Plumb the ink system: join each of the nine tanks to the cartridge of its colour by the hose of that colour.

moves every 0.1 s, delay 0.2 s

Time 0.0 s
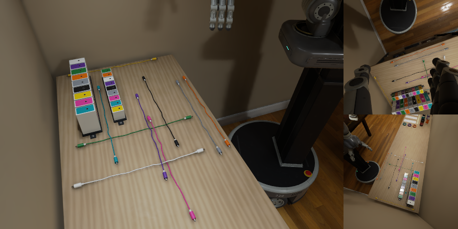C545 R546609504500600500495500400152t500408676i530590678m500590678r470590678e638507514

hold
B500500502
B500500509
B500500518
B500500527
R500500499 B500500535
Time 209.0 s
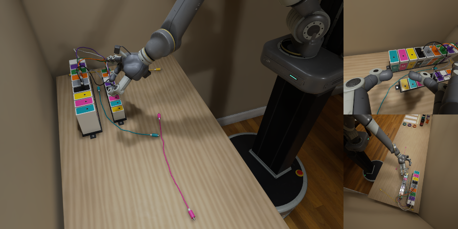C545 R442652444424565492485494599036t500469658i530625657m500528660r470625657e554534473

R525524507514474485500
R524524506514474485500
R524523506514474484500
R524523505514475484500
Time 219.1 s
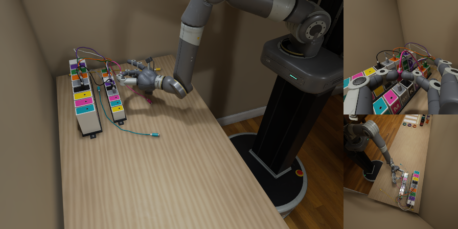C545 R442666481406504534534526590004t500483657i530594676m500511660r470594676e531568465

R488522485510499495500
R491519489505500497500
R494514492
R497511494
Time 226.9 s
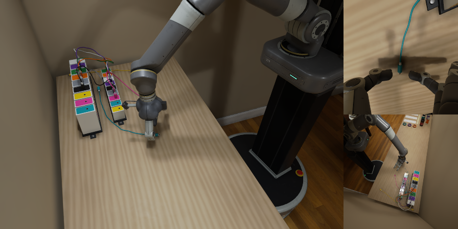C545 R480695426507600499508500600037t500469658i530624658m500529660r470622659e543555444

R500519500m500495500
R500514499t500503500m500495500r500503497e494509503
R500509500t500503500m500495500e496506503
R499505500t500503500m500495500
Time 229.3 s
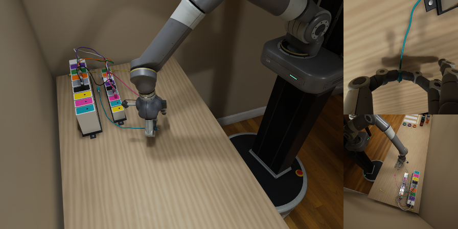C545 R480693426507600499509500600005t500483657i530601674m500511659r470601674e543555445

R506456491497501504500
R511455484494502506500
R515458478491502509500
R518464474488503512500
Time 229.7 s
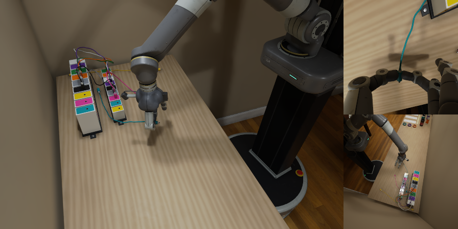C545 R481681424504600497510503599005t500483657i530596676m500511659r470596676e549545446

R519470472487504513500
R518474473488504512500
R518478473488505512500
R518480473487505512500
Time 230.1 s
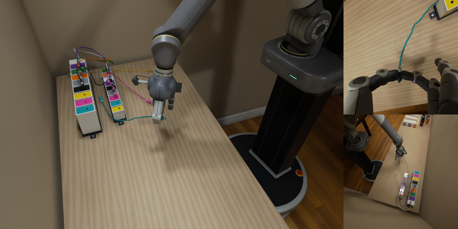C545 R487666414489598483512518598004t500483657i530595676m500511659r470595676e564529452

R518481474488505511500
R516482475489506510500
R516483475489506510500
R516483476490506509500
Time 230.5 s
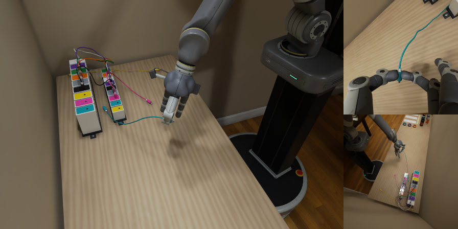C545 R495656402470589467514539591004t500483657i530595676m500511659r470595676e574520459

R516480475490508509500e505496513
R518479471490509509500e509495501
R520478468491510507500
R520477469493510506500
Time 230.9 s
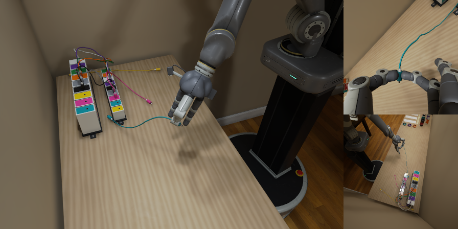C545 R503646389451576457517556581004t500483657i530595676m500511659r470595676e577518467

R519479474495510505500
R517482479497509503500
R514483484499508502500
R513483488501507501500
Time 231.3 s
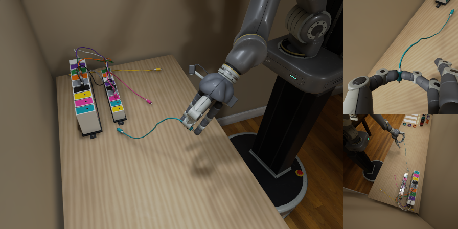C545 R511637378439567457522566572004t500483657i530595676m500511659r470595676e585515461

R516484496501507500500
R516484505502508500500
R513489521504510499500
R508495534506512499500
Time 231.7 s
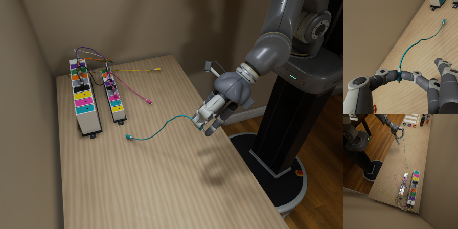C545 R518629372433565465530567568004t500483657i530595676m500511659r470595676e594512458

R500501542509513499500
R492507546511514498500
R485513545513514499500
R481516544514513501500
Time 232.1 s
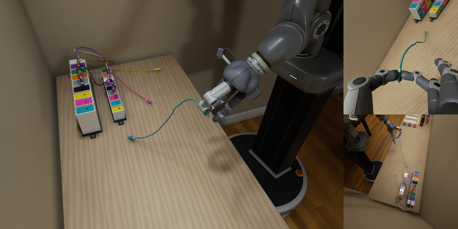C545 R522626385429568483542561568004t500483657i530595676m500511659r470595676e602510460

R480518543514512503500m500468474r500499500
R479518544513511505500
R475519543512509507500e467514487
R471520540510507509500e463518485
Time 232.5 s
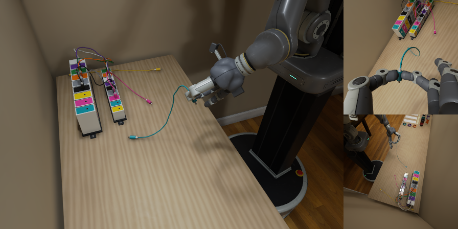C545 R514632405427568510554548569004t500483657i530595676m500511659r470595676e595512457

R466520536508506512500e461522482
R463520531506505514500
R461520528504503516500
R459521526503502517500
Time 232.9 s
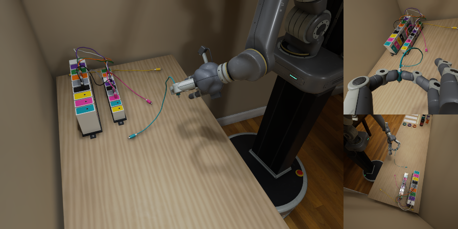C545 R503640421422557526557544569004t500483657i530595676m500511659r470594676e580519451

R458521526501502517500
R457520525500501517500e459541487
R457520525500500516500
R458520526502499513500
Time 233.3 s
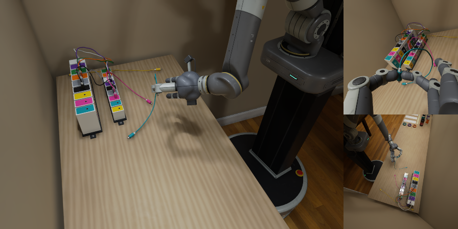C545 R483649435412534534548555569004t500483657i530595676m500511659r470594676e563533442

R462518523508498509500
R466516521514498504500
R471514518517497500500
R475512515518497497500e485521504
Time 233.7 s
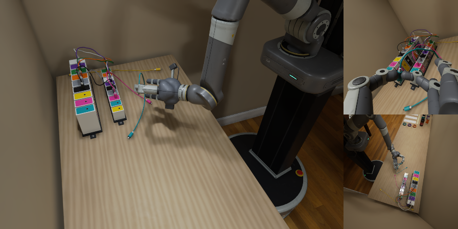C545 R465657446407514535536559572004t500483657i530595676m500511659r470594676e548551438

R478512513517498495500e488516506
R480512513517499493500
R481514511517498493500
R481516511516498493500
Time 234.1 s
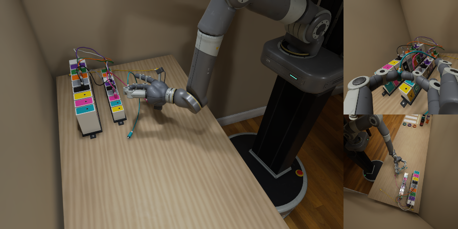C545 R453662453407508535535537586004t500483657i530595676m500511659r470594676e542561439

R481520512516498493500
R481523512516498494500t500522486m500467474
R484524511511499496500
R488521507505499497500
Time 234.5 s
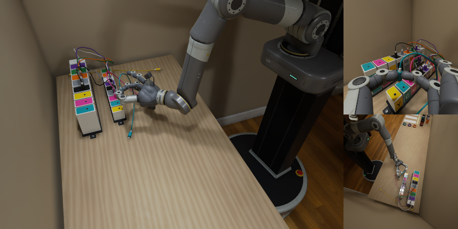C545 R444669458406508534535509593004t500483657i530595676m500511659r470594676e538569439

R492515505502500498500
R495509504
R497505502
hold
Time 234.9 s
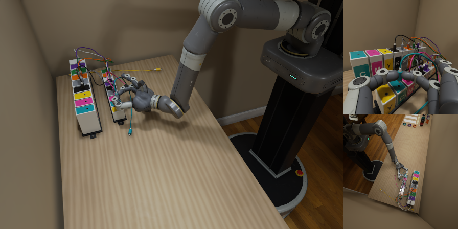C545 R439678461406508534534497594004t500484657i530595676m500511660r470594676e534579440

hold
hold
hold
R500504500499499502500
R500507500499499504500
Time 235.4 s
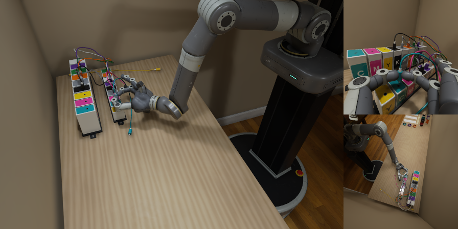C545 R438680462407508535535497594004t500484657i530595676m500511660r470594676e534580440

R500508500500500503500
R500507499
R500505499
R501506500
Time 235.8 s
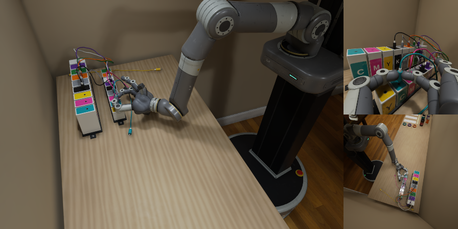C545 R438682462406505534534499594004t500484657i530595676m500511660r470594676e533584440

R500508500
R500510500
R501514500
R500518500
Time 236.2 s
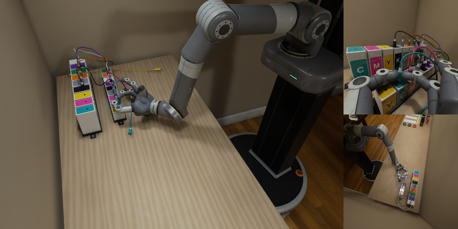C545 R438684462406505534534499594004t500484657i530595676m500511660r470594676e532586439

R501521500
R500521501
R500522501
R500520501
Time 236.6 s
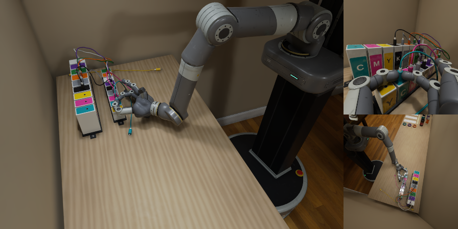C545 R438686462406504534534499594004t500484657i530595676m500511660r470594676e532589439

R500511501
R500504501
R500503501
Re498502504
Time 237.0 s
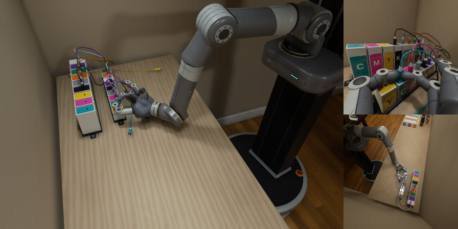C545 R438686462406504534534500594004t500484657i530595676m500511660r470594676e532590439

R499503501
hold
Rm500466474r500501500
R499502501t500513492i500507496m500476483r500508496
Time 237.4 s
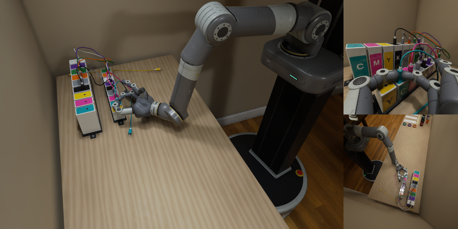C545 R438686462406505534534499594004t500484657i530595676m500511660r470594676e532589440

Rt500499499i500517491m500498495r500519489
Rt500487501i500521487m500515500r500522487
Rt500485502i500518488m500518501r500519487
Rt500485502i500513490m500518502r500513489
R500500500t500488502i500509493m500508501r500508493
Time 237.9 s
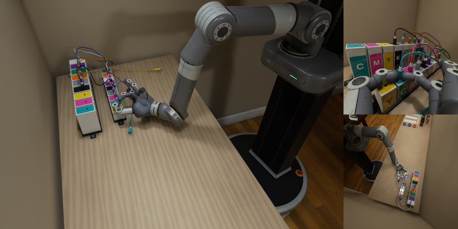C545 R438686462406505534534499594010t500481657i530610668m500514658r470611667e532588440

Rt500491501m500501500
R502499499
R508497495t500497500i500501499
R514495488498500499500t500500499
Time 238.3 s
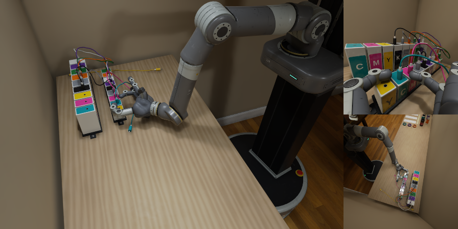C545 R438686462406505534534499594041t500466658i530624658m500530660r470624657e532588440

R517492481494500496500t500504499
R517488476490501492500t500505500
R515487476487501490500t500505500
R513487476486501489500
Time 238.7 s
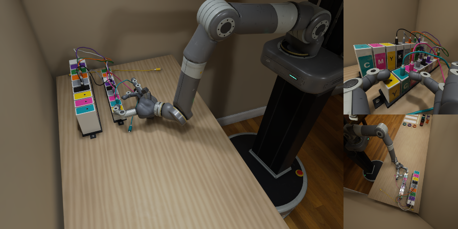C545 R443684457406509533534502594041t500464658i530623658m500529660r470625657e534583438

R514486480486501488500
R516484484486500488500
R518482495487499487500
R520480507489498485500
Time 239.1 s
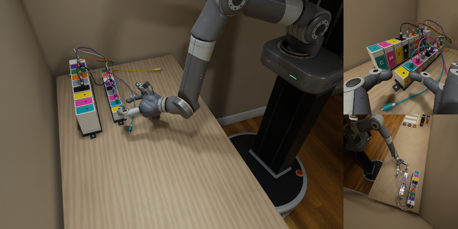C545 R449680447409528532536514592037t500468658i530623658m500529660r470625657e539564441

R523480521493495485500
R524482532497492486500
R519488540498492485500
R514495543498492485500
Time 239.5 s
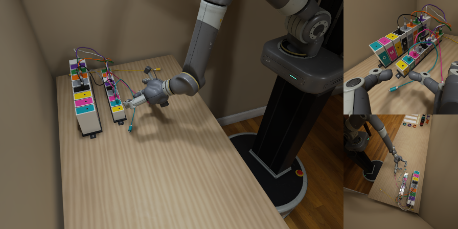C545 R459671448418553521537522590036t500469658i530623658m500529660r470625657e548543454

R510502544499491485500
R507506545499491486500
R506507547499491486500
R506507548500490486500
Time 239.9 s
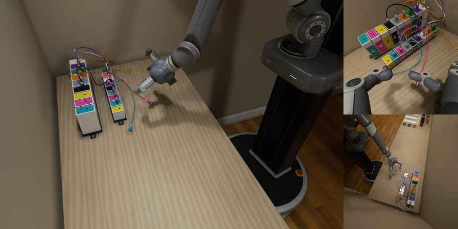C545 R466669465429570510530516594036t500469658i530623658m500529660r470625657e556531471

R507508549501490486500
R507509550502491485500
R506509548502492485500
R506508545502493486500
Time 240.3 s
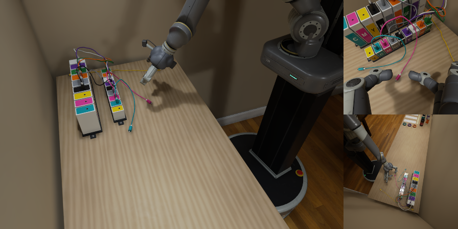C545 R469672486444583502518511598036t500469658i530623658m500529660r470625657e559530488

R506507543502494486500
R506507540502494485500
R504506537502494485500
R504507537501495485500
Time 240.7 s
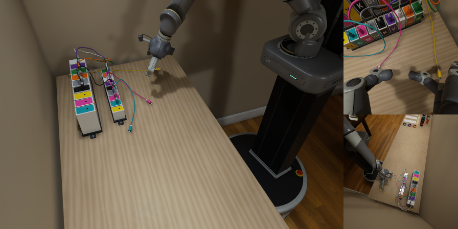C545 R472676507463593499509504600036t500469658i530623658m500529660r470625657e558534498

R505508537501495485500
R505511538501495484500
R505518538501495484500
R505525538501495486500
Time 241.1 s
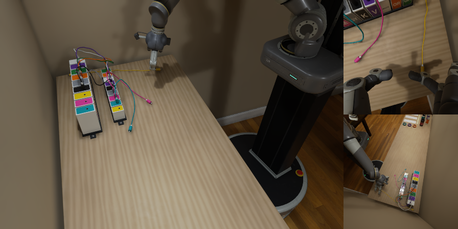C545 R475679523485599499500501600036t500469658i530623658m500529660r470625657e552541503

R505527532501497491500
R504524523501499495500
R503518514
R502513509
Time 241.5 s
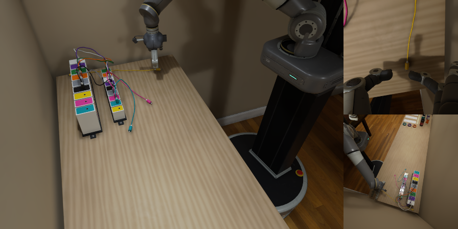C545 R477688538504600500494501600036t500469658i530623658m500529660r470625657e543557509

R501506505
hold
hold
R500500499
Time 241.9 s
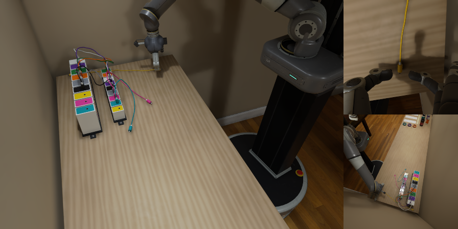C545 R478695544507600500494500600036t500469658i530623658m500529660r470625657e541562511

R500502500t500503500m500496500
R500509500t500504500m500495500
R500515499t500504500m500495500
R500517499t500504500m500495500
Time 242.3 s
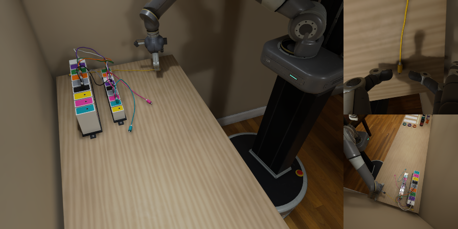C545 R478695544507600500494500600035t500469658i530623658m500528660r470625657e541562511

R500514500m500495500
R500509500t500503500m500495500
R500505500t500504499m500495500
R500503500t500504499m500495500
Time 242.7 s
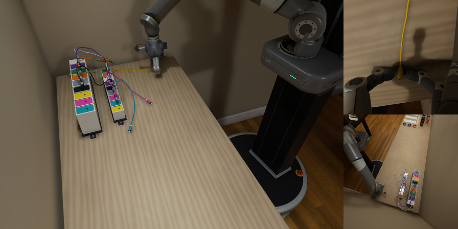C545 R478702544507600500494500600024t500474658i530623658m500521660r470625657e539567512

Rt500504500m500495500
R500502500t500504500m500495500
Rt500504500m500496500
R501503500t500504500m500496500
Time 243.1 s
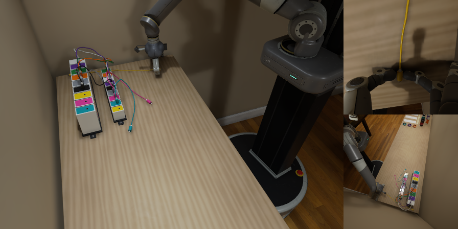C545 R478703544507600500494500600014t500478657i530623658m500515660r470625657e539567512

Rt500503498i500501499m500494497r500499501
Rt500510494i500498502m500482488r500494505
Rt500518489i500494505m500471479r500493506
R501497499t500519488i500491508m500470477r500492506
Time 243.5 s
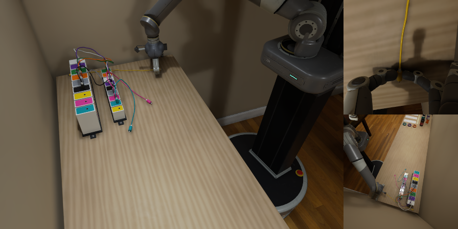C545 R478703544506600500494500600009t500480657i530623658m500512660r470625657e539567512

R501489499t500521488i500489508m500469477r500492506
R501479499i500490508r500492506
R500472500i500492505r500492505
R500480500i500492505r500492505
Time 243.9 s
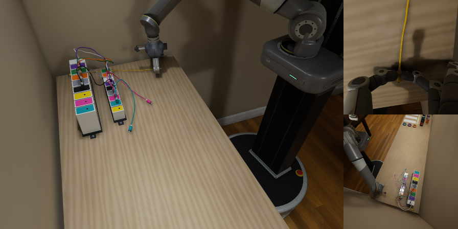C545 R478701544506600501494500600005t500482656i530615665m500510658r470616664e539566511

R500493500m500468476r500492505
Ri500493504r500492505
Ri500494503r500492504
Rr500492504
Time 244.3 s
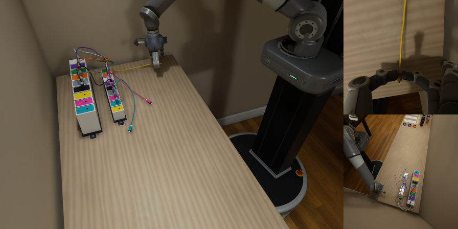C545 R478693544506600501494500600005t500482657i530606671m500511659r470607670e541561510

Ri500496502r500494503
Ri500496502
R501490500
R502473500e509483499
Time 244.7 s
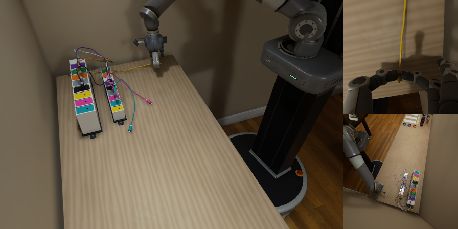C545 R478693544507600500494500600005t500482657i530600674m500511659r470597675e541561510

R506458500501501501500e517470497
R512452500502502503500i500498500
R519451498502503506500
R526453498503505508500
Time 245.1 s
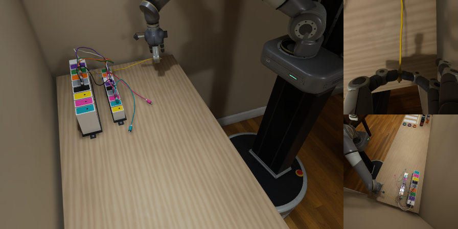C545 R479683544506600501494499600005t500482657i530596676m500511659r470595676e545553510

R532455499504505509500
R535458499504505510500
R537460497505505510500
R537461494505505510500
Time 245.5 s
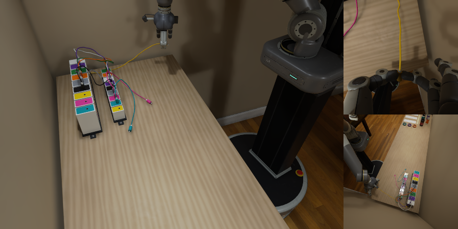C545 R489662544494600506501494600005t500482657i530594676m500510659r470595676e562532503

R535462486504505510500
R532464479503504509500
R526467470502502508500
R520471461501502507500
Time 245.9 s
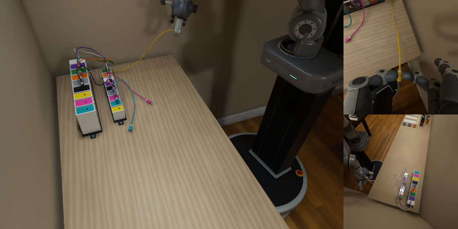C545 R505644541478596514510488599005t500482657i530595676m500510659r470595676e586515493

R513476455500501505500
R507481452499500503500
R502485450497499501500
R499487449495498499500
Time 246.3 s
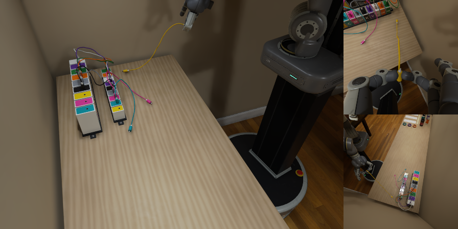C545 R515631525467593518515487598005t500482657i530595676m500510659r470595676e609507480

R498488448493498497500
R498488448492499496500
R498489448491499495500
R497488448490500496500
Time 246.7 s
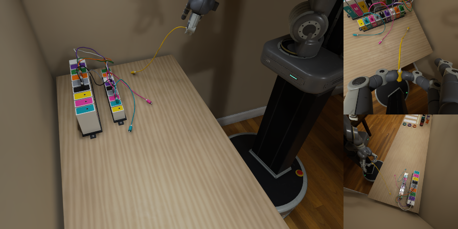C545 R516625502467594512513493599005t500482657i530595676m500510659r470595676e619507476

R495489449489501497500
R492491449489503499500
R482496455489505502500
R468505466490506505500
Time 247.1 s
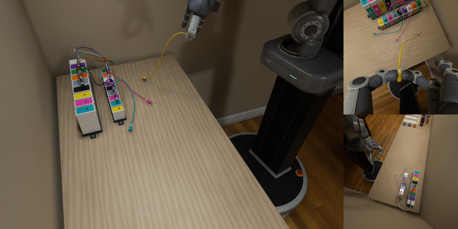C545 R515620480472596499514505599005t500482657i530595676m500510659r470595676e621507475

R458512481491508508500
R455516493493510511500
R459516500494510513500
R465514502495510514500
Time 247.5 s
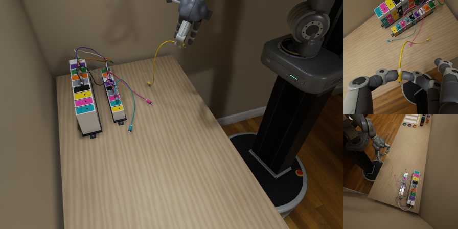C545 R506620465467594490521518596005t500482657i530594676m500510659r470595676e612507475

R469513503497510514500
R471512502498510514500
R473512501498510514500
R475512501498509514500
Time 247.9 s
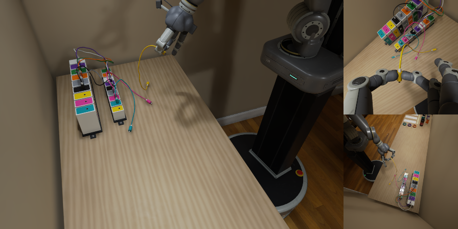C545 R487628464447584489532532589005t500482657i530594676m500510659r470595676e601509476

R476511501498508514500
R477510502499509513500
R477509500499509513500e471511496
R477510499499508513500
